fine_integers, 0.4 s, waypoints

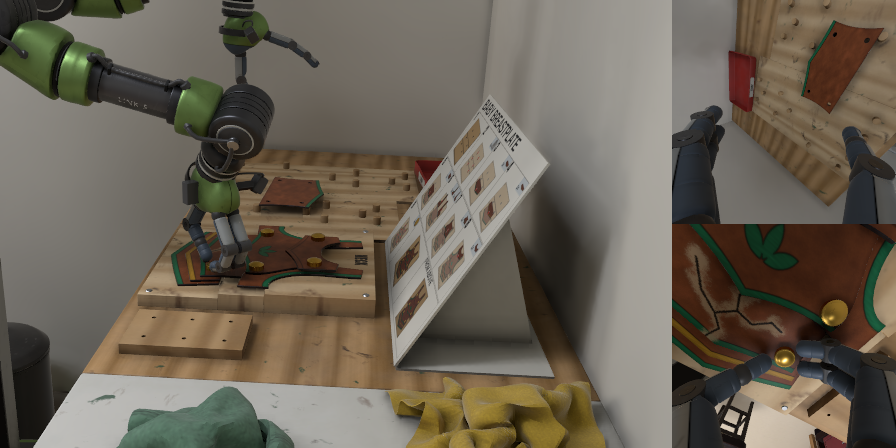R 360 -195 6, 1 -1 -100, 62 -79 1, 24, tips 0 -21 130, 12 20 131, -12 20 131. L 442 269 196, 58 8 -81, -80 -11 -59, 126, tips 0 75 145, 12 -74 147, -12 -74 147. Base. Camera 465 -1261 453, 6 94 -33, 100 -5 4
36000,-19497,593,29586,10252,35,2366,0,-2073,12967,1152,2006,13089,-1151,2000,13064,44232,26884,19594,-19657,17166,-5547,12610,0,7517,14543,1152,-7408,14653,-1152,-7408,14653,0,0,0

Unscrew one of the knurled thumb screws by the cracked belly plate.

35994,-19499,661,30748,-6106,-77,2333,0,-2026,12898,1152,1941,13084,-1151,1977,13052,44171,26881,19624,-19651,17161,-5550,12610,0,7520,14542,1151,-7410,14652,-1152,-7410,14652,2,1,1
